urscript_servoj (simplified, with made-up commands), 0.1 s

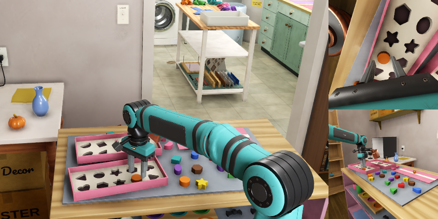R joints -34 3 99 0 78 73, 577 351 58, 0 0 -100, 62 78 0, 43. Base. Camera -559 338 852, 90 -5 -44, -4 -100 4
servoj([-0.5968, 0.0482, 1.7275, -0.0006, 1.3574, 1.2713])
rq_move(155)
set_base([0.000, 0.000, 0.0000])

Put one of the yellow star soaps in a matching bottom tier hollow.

servoj([-0.5530, 0.0125, 1.7287, 0.0003, 1.3937, 1.0679])
set_base([0.000, 0.000, -0.0001])
